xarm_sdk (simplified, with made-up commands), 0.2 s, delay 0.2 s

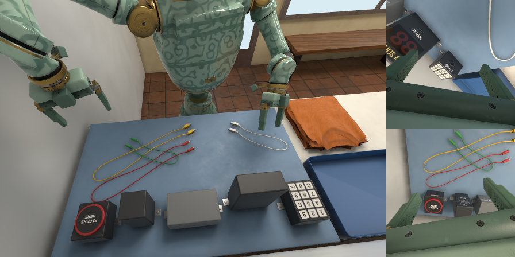R 336 -490 341, -7 4 -100, -4 100 4, 110. L 484 81 159, 54 -33 -77, -11 88 -46, 110. Base. Camera 756 -340 709, -55 22 -80, 39 92 -2
right.set_servo_cartesian([335.9, -490.5, 341.4, 177.6, -4.0, -177.7])
right.set_gripper_position(850)
left.set_servo_cartesian([484.1, 81.4, 159.1, -149.4, 26.2, -158.0])
left.set_gripper_position(850)
base.move(0.0, 0.0, 0.0)

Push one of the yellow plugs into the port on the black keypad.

right.set_servo_cartesian([336.5, -487.1, 343.0, 178.1, -4.2, -177.8])
left.set_servo_cartesian([484.5, 84.6, 159.0, -149.1, 26.1, -157.9])
base.move(9.1, 32.4, 2.3)
